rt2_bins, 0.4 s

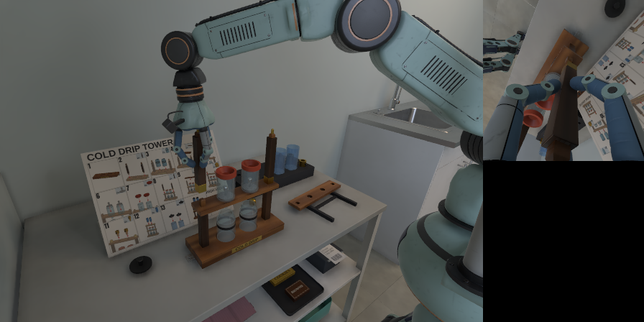R 428 453 293, -8 -6 -99, 99 5 -9, 17, tips 0 -12 145, 16 9 145, -16 9 146. Base. Camera -106 705 568, 74 -52 -42, -57 -82 3

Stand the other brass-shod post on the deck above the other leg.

0 125 128 111 126 126 125 252 128 128 128 128 128 128 128 128 128 128 128 128
